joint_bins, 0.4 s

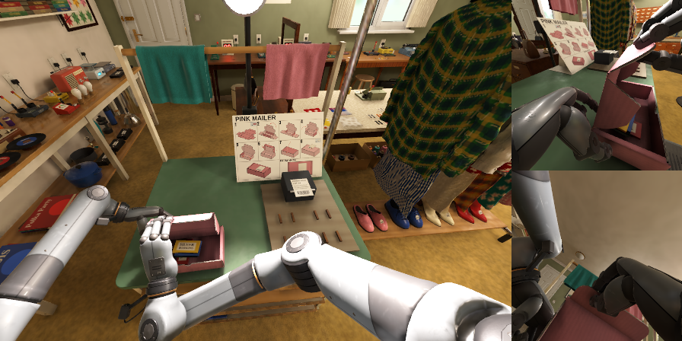R joints 53 -6 -105 69 -55 -105 114, 435 224 989, 97 10 -23, 22 2 97, 0, tips 16 40 123, 24 57 126, 6 57 125, -13 57 122. L joints 12 47 -10 89 96 -81 -28, 487 267 857, -42 -39 -82, -67 74 -1, 40, tips 17 -8 124, 27 -85 125, 6 -44 75, -13 -40 67. Torso joints 694. Base. Head -6 43. Camera 132 -8 1454, 73 -7 -68, -10 -100 0

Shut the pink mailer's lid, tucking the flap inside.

128 128 128 128 128 128 128 36 128 120 128 129 136 128 128 136 128 127 136 128 128 128 128 128 128 128 128 105 128 128 128 128 128 128 128 128 128 128 128 128 128 128 128 128 128 128
